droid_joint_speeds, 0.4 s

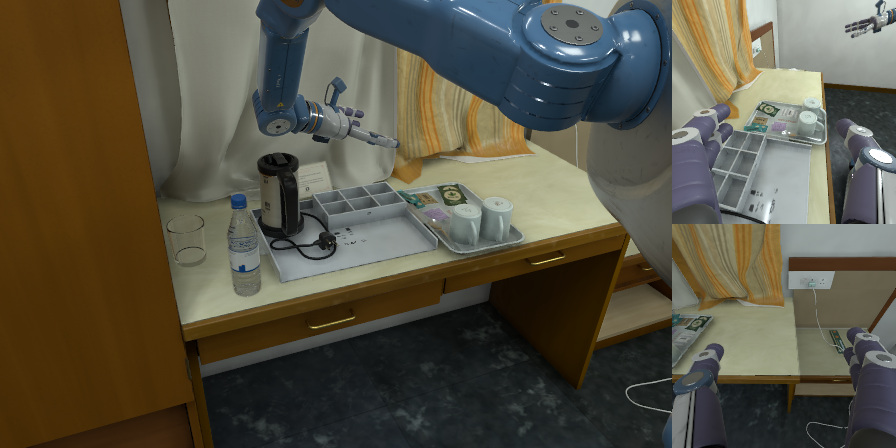R joints 130 69 102 100 -33 -96, 599 -424 946, 89 28 -36, 31 -95 4, 126, tips 0 -75 146, 12 74 147, -12 74 147. L joints 117 46 80 55 -65 -57, 601 327 978, 44 -82 -35, -89 -45 -6, 113, tips 0 66 146, 12 -64 147, -12 -64 147. Torso joints 777. Camera -439 485 1384, 86 -7 -51, -8 -100 0

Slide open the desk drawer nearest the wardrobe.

[-0.01, -0.02, -0.01, 0.00, -0.01, 0.01, 0.00, 0.000, 0.000, 0.000, 0.000, 0.000, 0.000, 0.000, 0.000, 0.000, 0.65, 0.50, 0.63, -0.87, 1.11, 0.26, 0.30, 0.000, -0.020, 0.001, 0.000, 0.035, 0.001, 0.000, 0.035, 0.001, 0.000]
